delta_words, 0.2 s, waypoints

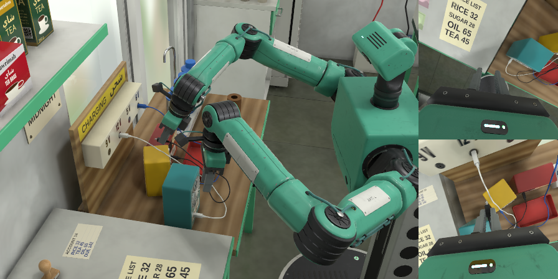R -135 897 1240, -40 91 12, 33 2 94, 11. L -3 855 983, -17 99 -2, -11 0 99, 30. Base. Camera 1148, 0 59 81, 100 -1 0

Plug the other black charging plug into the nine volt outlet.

R left 42 down 3 near 36 tipaway 1 ccw 4 tipleft 1 close 11 L right 0 B500500500
